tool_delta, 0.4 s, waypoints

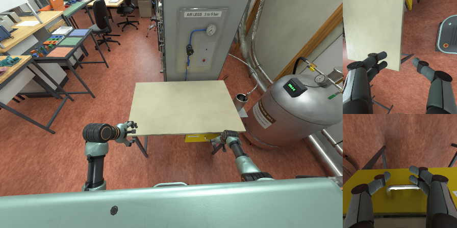R 356 892 346, -1 98 20, -100 0 -6, 40, tips 0 -29 145, 12 28 146, -12 28 147. L -208 592 283, 24 88 41, 4 41 -91, 55, tips 0 36 145, 12 -35 146, -12 -36 146. Base. Head -3 55. Camera 1591, 0 82 57, 100 0 0

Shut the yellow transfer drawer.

R483502502500499501501t500499500i500501500m500502501 L500500500500500500501t500500500i500500500m500500500 B500500500 E499500
